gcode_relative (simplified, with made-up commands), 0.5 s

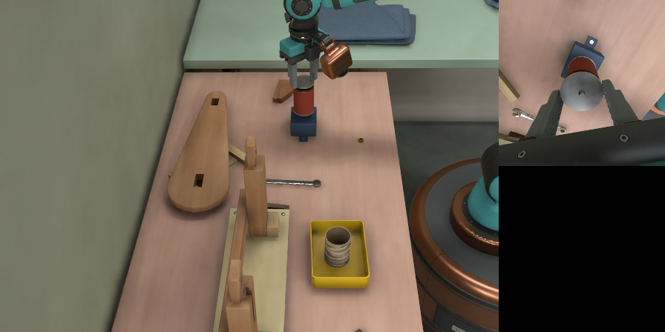R 600 -145 159, 0 0 -100, -90 -45 0, 53. Camera 834 1129 1050, -5 -74 -67, -99 12 -6

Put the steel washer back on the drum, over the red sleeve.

G91 G1 X-0.5 Y-0.1 Z-7.0 A0.0 B0.0 C0.0 S42.5
